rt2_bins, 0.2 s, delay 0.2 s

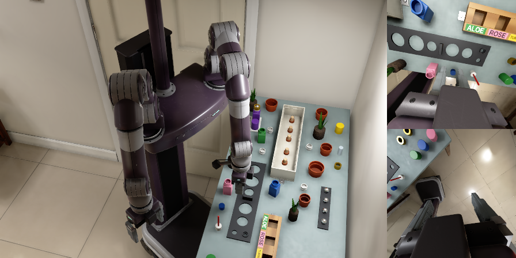R 300 -406 1052, 0 0 -100, 0 -100 0, 94. L 356 -16 937, 1 1 -100, 50 -86 0, 27. Base. Camera 954 -763 2210, -53 47 -71, 70 71 -5

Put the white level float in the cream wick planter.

0 128 128 128 128 128 128 0 129 93 122 128 128 128 182 128 128 128
